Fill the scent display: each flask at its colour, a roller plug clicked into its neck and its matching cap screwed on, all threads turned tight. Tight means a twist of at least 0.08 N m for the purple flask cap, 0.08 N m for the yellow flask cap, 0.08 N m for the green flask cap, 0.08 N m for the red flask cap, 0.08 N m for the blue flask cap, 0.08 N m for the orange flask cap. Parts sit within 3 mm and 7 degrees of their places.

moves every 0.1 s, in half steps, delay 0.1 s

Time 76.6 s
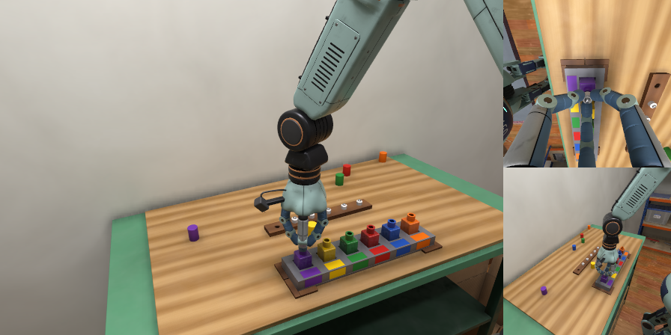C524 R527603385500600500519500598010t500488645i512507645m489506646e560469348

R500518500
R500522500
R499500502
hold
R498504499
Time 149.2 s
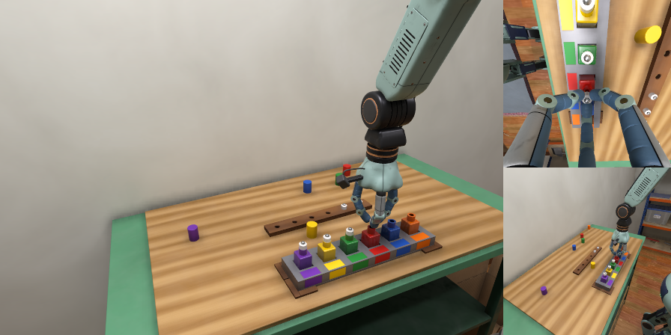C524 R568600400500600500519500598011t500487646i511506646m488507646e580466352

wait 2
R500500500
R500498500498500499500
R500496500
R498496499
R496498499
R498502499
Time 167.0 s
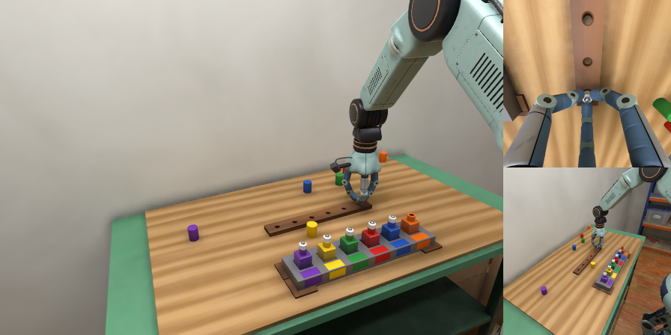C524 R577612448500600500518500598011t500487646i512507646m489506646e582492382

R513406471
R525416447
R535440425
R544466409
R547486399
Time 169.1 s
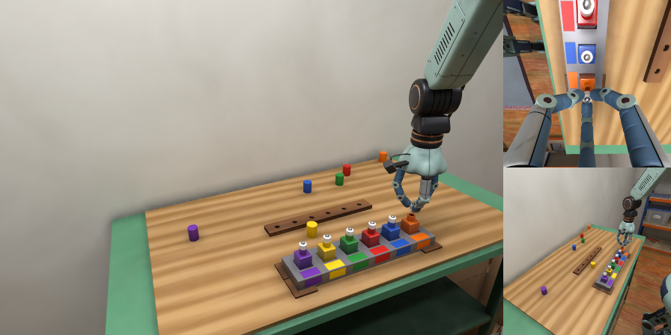C524 R595599409500600500518500598011t500487646i512507646m489506646e591468356

R500512500
R500512500
R500510500
R500510500
R500514500
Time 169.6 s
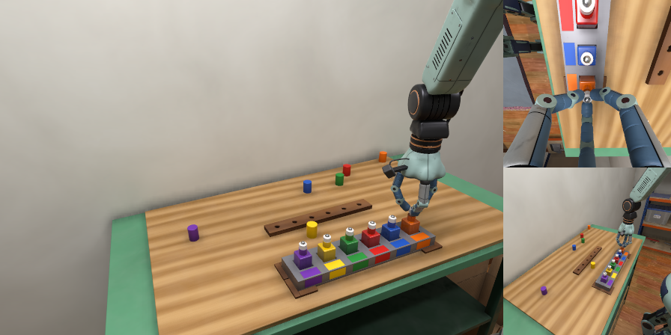C524 R594601409500600500518500598010t500487646i512507646m489506645e591469358

R500516500
R500516500m518490489
R500520500
R500522500
R500518500
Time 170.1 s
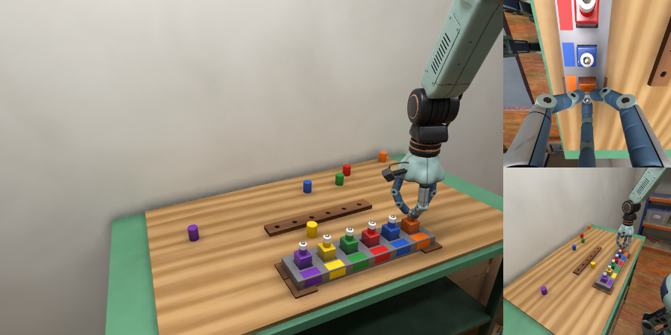C524 R594603409500600501518499598010t500487645i512507645m489506645e591470359

R500520500
R500500500
hold
hold
hold
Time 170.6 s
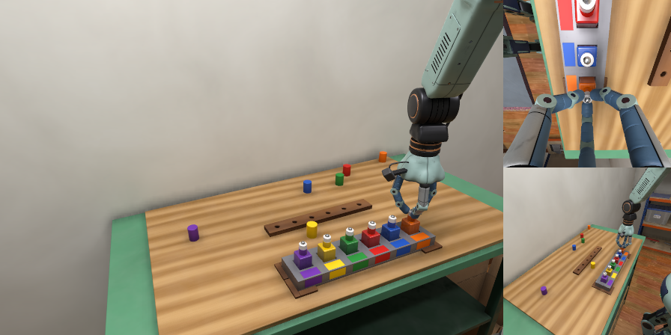C524 R594603409500600500518500598010t500487645i512507645m489506646e591469359

R499504502
hold
R500502500t500507497i490494495m510494495
R500500500t500501500i499500500m501500500
R500498500t500498500i502501500m498501500
Rt500496500i503502500m497502500
R500496500t500489500i509505500m490506500
R500490500t500483500i515509500m484509500
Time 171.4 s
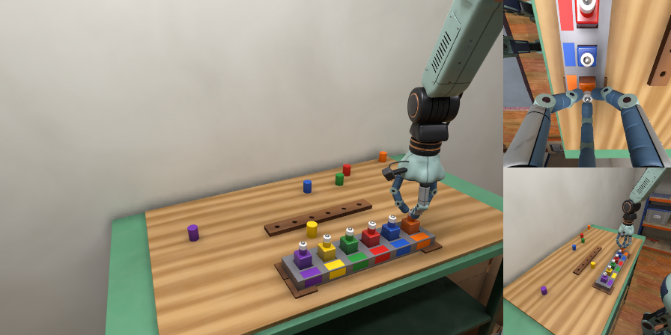C524 R594602409500600500518500598017t500484646i515508646m486508646e591469358

R493478502500496500500t500486500i512507500m487507500
R480464502500490500500
R451462504500482500500
R412474507498470499500
R386486511498462499500i500500501
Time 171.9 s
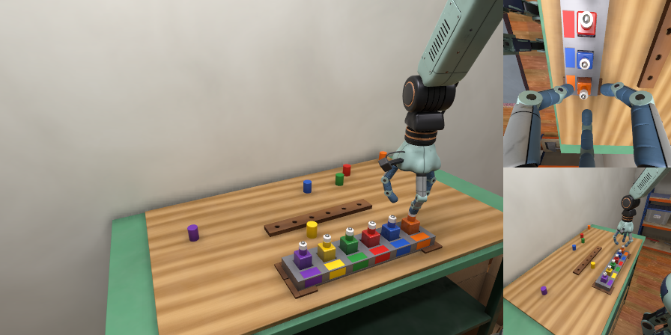C524 R587595410500600500508500600048t500468646i528516646m472516646e586466353

R377494513499460502500
R378498511499460502500
R378500511499462502500
R378502511499462502500
R378502511499460502500
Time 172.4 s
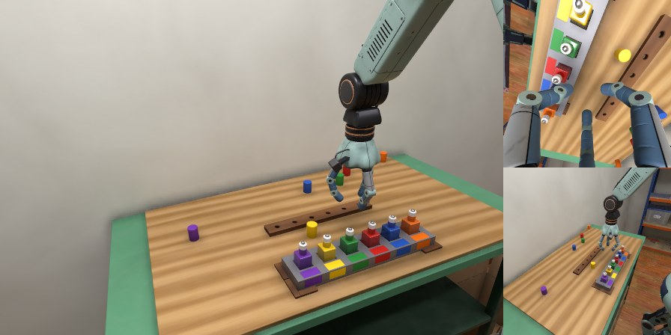C524 R554593413500600499471501596048t500468646i528516647m472516646e573470356

R378502511499460502500
R378500511501460502500
R380500510501460502500
R378500509500460500500
R378500511500460500500
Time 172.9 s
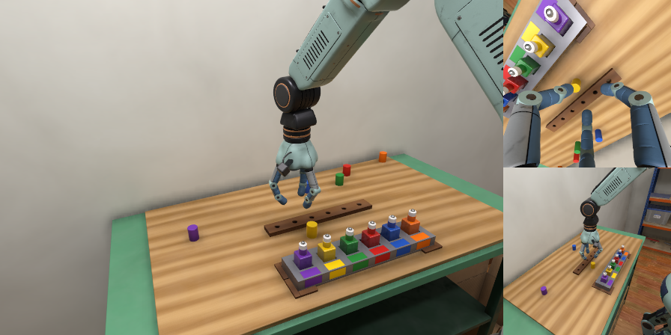C524 R521593416500600500437501578048t500468646i528516647m472516646e557478360

R377502513499460502500
R379502511501462502500
R379500511501462502500
R379500511499460502500
R379504511499460502500
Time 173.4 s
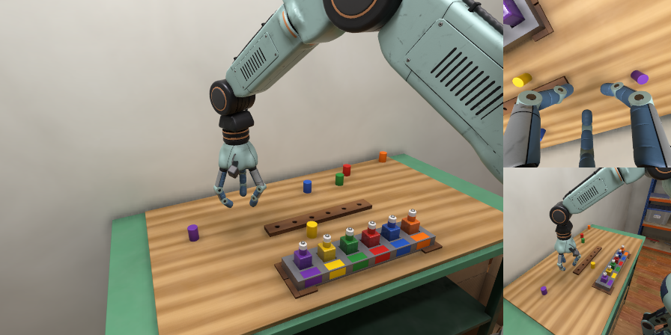C524 R488593420500600499413501550048t500468646i528516647m472516646e539494364

R384520511501460502500
R393542509502460501500
R419558507502466501500
R456564506501474502500
R484548504501482502500
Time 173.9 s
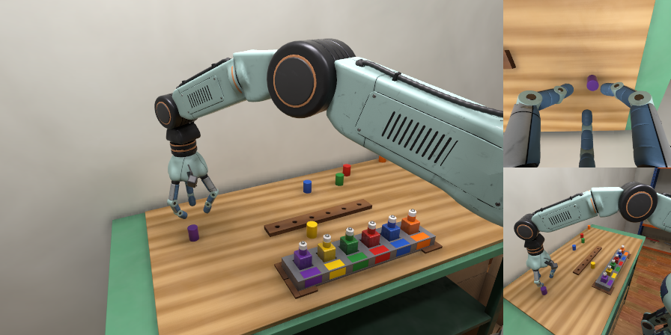C524 R461603422501600499401501517048t500468646i528516647m472516646e524521368

R498522501
hold
hold
R499516502t500504501i495497500m504498501
R502532501
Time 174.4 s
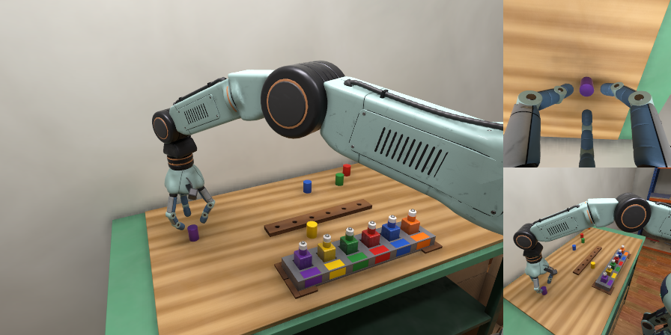C524 R460608422500600500401500511048t500468646i528516647m472516646e524523368

R502534501t500504500i495497499m504498500
R500524500t500505500i495497500m505497500
R500514500t500506500i495497500m505497500
R500506500m505497500
Rt500505500i495497500m505497500
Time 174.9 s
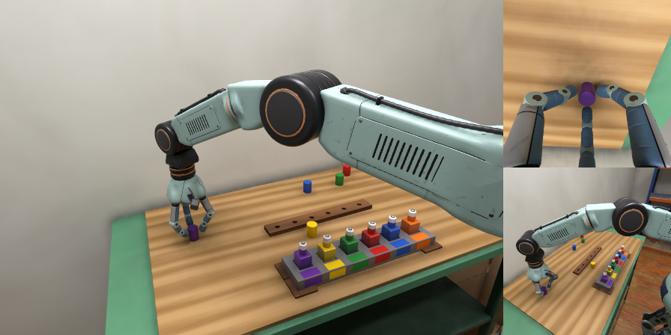C524 R460615422500600500401500511032t500476647i520511647m479512647e523526368

R500502500t500505500i495497500m505497500
Rt500505500i495497500m505497500
Rt500501500i499500500m505497500
Rt500508496i489494494m510494494
Rt500516492i480488487m520489488
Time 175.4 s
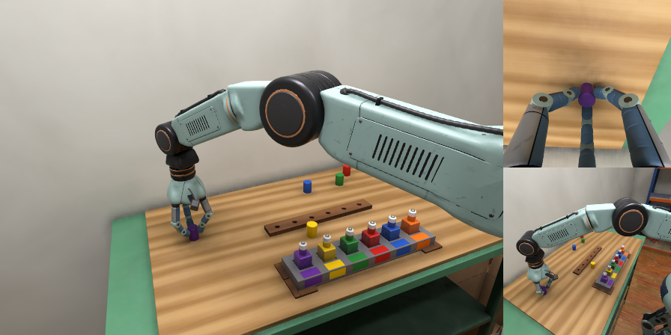C524 R460615422500600500401500511024t500480647i517510648m484509648e523526368

Rt500517492i479488487m520489487
Rt500515493i481489489m518490489
hold
hold
R502476501500490500500
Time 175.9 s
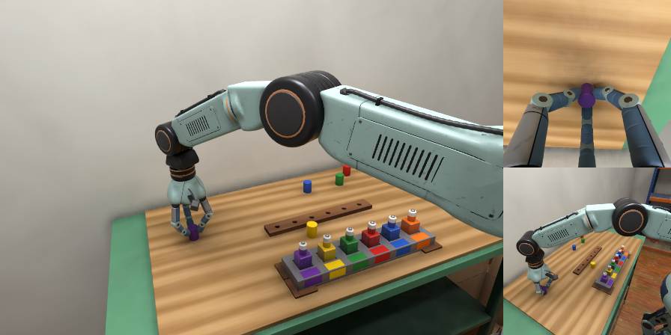C524 R460615422500600500401500511020t500481646i515509646m485509646e523526368

R502448499500476500500
R510420495500456500500
R521404487500436500500
R541406477500428500500t500516492i480488488m519489488
R562422467501426498500t500518491i478486486m521488486
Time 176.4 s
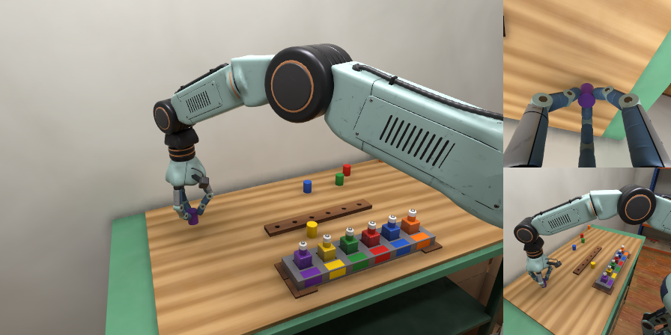C524 R463597420499600500404499473020t500481646i515509646m485509646e529508365

R580450457501424498500t500520489i476485483m524487484
R590476450501424498500t500521488i474485482m525486483
R596492446499426498500t500521489
R598498446499426498500
R598500446499424498500
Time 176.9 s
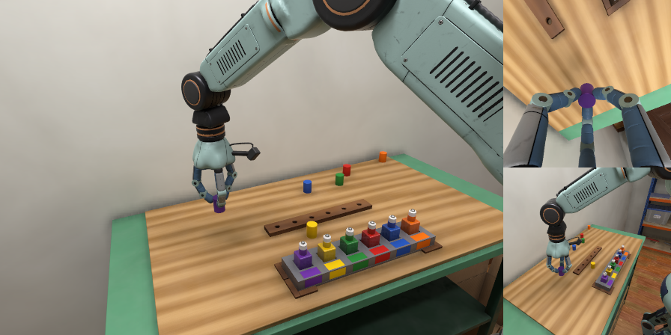C524 R486588408499600500444500417020t500482646i516509646m485509646e545482355

R598500444499424498500
R596502446501426498500
R596502446501426498500
R596502446499426496500
R593506449499426496500
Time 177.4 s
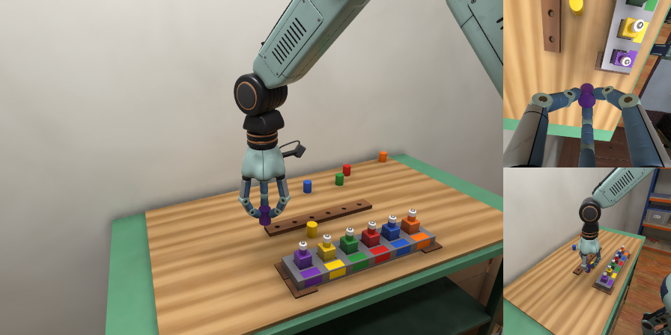C524 R513588392499600501511501401020t500482646i516509646m485509646e561467344

R570514463499442498500
R545520474498460499500
R520516489500480500500t500518491i477486485m521487486
R505506497501492498500t500514493i482488489m517489490
hold
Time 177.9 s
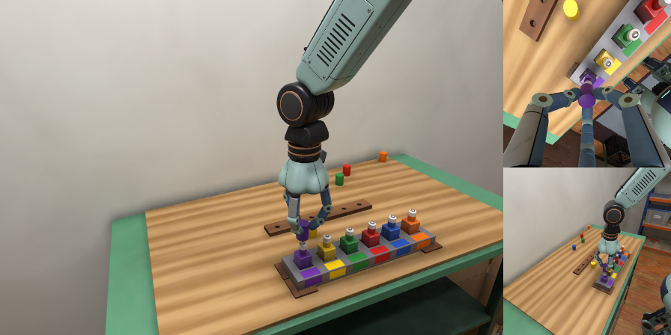C524 R527591385499600500549501413020t500482646i516509646m485509646e566464341

hold
hold
R500504500
R501508498
R501510498
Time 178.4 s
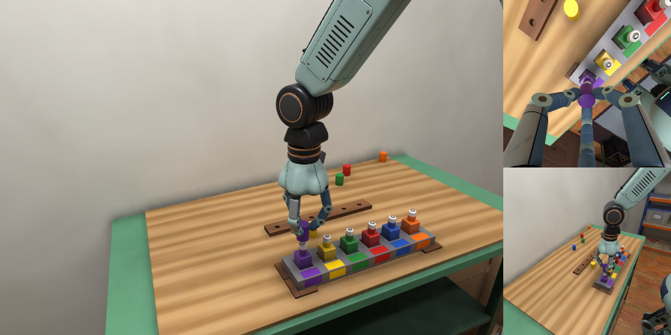C524 R527592385500600500549500413020t500481646i516508646m485509646e565465342

R500510500
R500510500
R500510500
R500512500
R500512500500504500500
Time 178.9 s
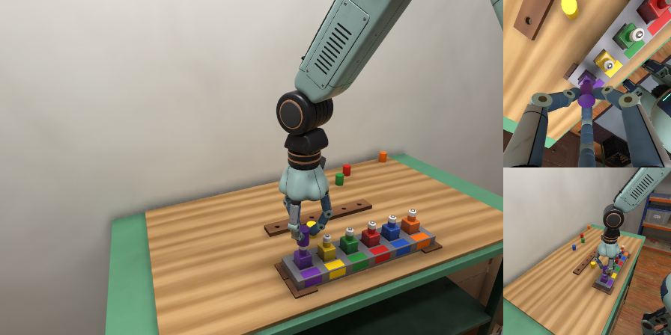C524 R527595385500600500549500413020t500481646i516508646m485509646e564466343

R500510500500520500500
R500510500499540502500
R500510500499566502500
R501508498500586500500t500516492i480488488m519489489
R499506498500602500500t500518491i478486486m521488487
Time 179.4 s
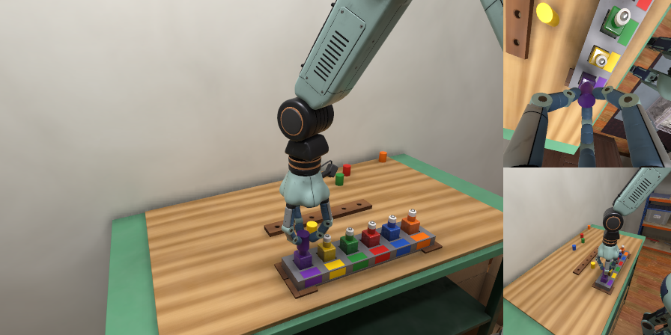C524 R527598385500600500504500400020t500481646i516508646m485509646e563467345

R499506498500612500500t500520490i476485484m523486485
R498508499500618500500t500521489i475484483m524486484
R498508499500618500500
R498504499500618500500
R498502499499618502500
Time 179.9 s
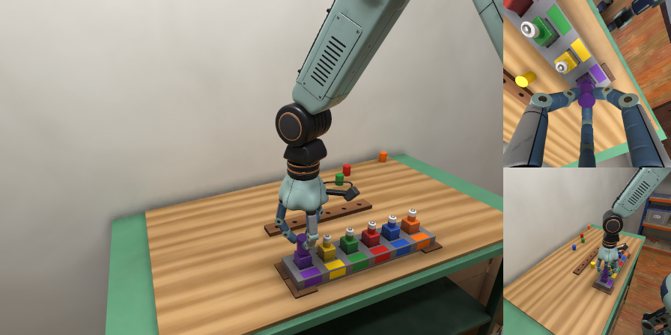C524 R526599384501600500414501449020t500481646i516508646m485509646e562468346

R498502499499620502500
R498502499500620500500
R498502499500618500500
R498502499499620502500
R498502501499618502500
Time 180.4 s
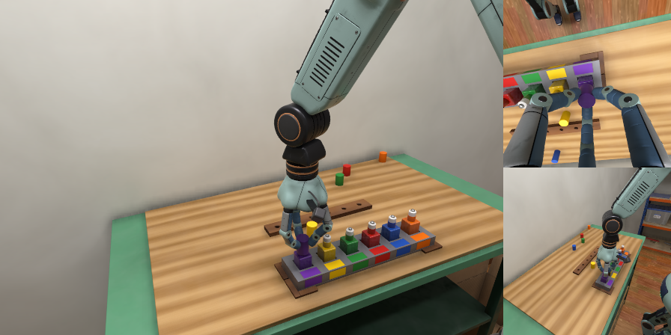C524 R526599384501600500417501555020t500481646i516508646m485509646e561468346

R499502502499618502500
R499502502499618502500
R499502502499620502500
R499502502499620502500
R499502502499618502500
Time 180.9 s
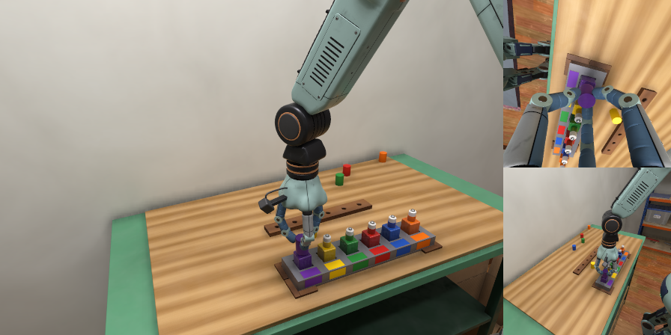C524 R526600385500600500513500599020t500481646i516508646m485509646e561468346

R500502500499618502500i474485483m523485485
R500500500500618500500
R500500500500618500500
R500502500499618502500
R502502501499618502500
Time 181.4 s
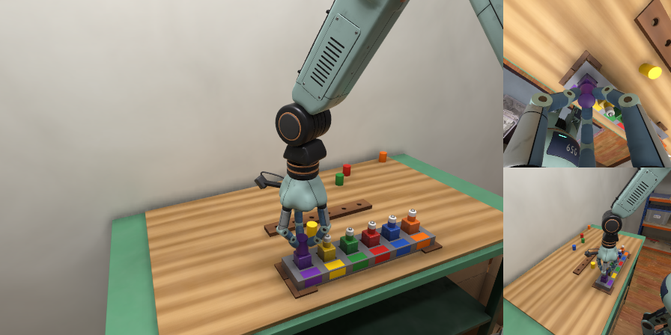C524 R526600385500600500595500532020t500481646i516508646m485509646e562468346

R502500501500618500500
R500500500500620500500
R500502500499612502500
R500500500499570502500
R500500500
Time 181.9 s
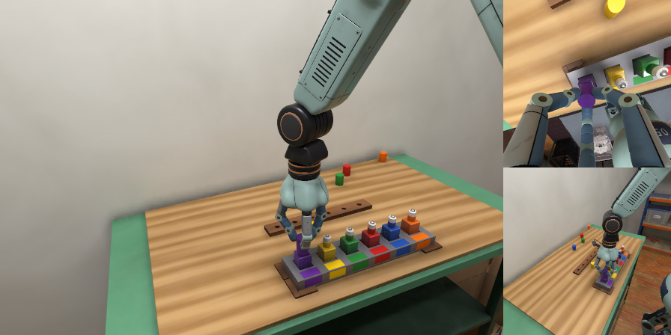C524 R527600385499600500581500441020t500481646i516508646m485509646e562468346

Rt501519491i477487486m520486487
Rt501515493i481490489m516489490
Rt501511495i485492492m512491493
R498500499500496500500t500504498i495497498m505497498
R498500499500488500500t500499500i501500500m500501500
